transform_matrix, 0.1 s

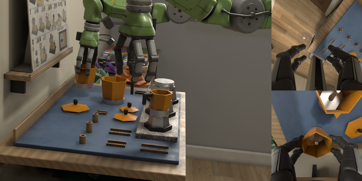R 677 -180 948, 11 0 -99, 0 100 0, 65, tips 19 -41 146, 18 40 146, -18 41 146, -18 -41 146. L 439 400 1085, 0 0 -100, 57 -82 0, 61, tips 18 38 146, 18 -38 147, -18 -38 147, -18 38 147. Base. Camera 343 1446 1329, 8 -96 -26, -99 -10 8
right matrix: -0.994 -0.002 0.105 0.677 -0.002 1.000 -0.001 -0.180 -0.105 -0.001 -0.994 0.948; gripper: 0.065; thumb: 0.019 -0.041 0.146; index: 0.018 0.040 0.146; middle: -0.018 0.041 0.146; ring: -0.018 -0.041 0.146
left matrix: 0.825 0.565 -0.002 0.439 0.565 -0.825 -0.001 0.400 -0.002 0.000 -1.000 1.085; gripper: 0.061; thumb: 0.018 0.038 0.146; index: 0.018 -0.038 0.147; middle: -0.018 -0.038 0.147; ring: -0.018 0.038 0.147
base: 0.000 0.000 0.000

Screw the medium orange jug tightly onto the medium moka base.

right matrix: -0.989 -0.115 0.096 0.646 -0.116 0.993 0.001 -0.169 -0.095 -0.010 -0.995 1.003; gripper: 0.051; thumb: 0.019 -0.012 0.140; index: 0.018 -0.002 0.133; middle: -0.018 -0.002 0.133; ring: -0.018 0.002 0.133
left matrix: 0.825 0.565 -0.001 0.438 0.565 -0.825 -0.001 0.400 -0.001 0.000 -1.000 1.085; index: 0.018 -0.039 0.147; middle: -0.018 -0.039 0.146
